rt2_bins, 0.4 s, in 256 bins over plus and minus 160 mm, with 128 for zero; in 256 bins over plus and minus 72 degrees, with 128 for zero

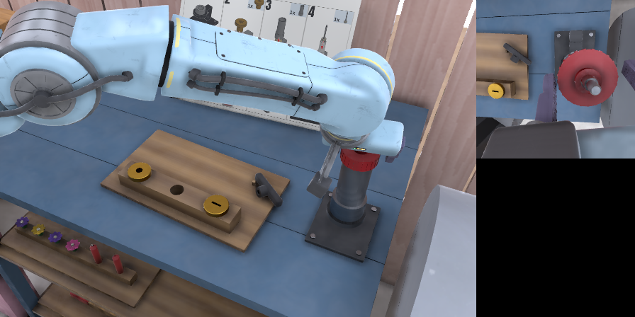R 772 -203 1010, 35 35 -87, 71 -70 0, 70. Camera 385 -581 1483, 34 63 -69, 87 -48 -1

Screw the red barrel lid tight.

0 127 122 127 127 128 151 148
